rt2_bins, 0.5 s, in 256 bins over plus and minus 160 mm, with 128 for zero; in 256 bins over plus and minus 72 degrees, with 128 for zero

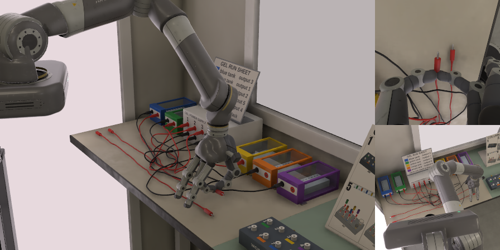R 563 -92 832, -4 -1 -100, -94 -35 4, 0, tips 0 -13 158, 30 104 172, 0 8 160, -30 102 173. Base. Camera 293 -1493 1590, 13 92 -36, 99 -14 -1

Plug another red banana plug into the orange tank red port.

0 177 155 184 135 125 197 255 128 128 128 128 123 130 128 127 128 128 124 130 128 128 128
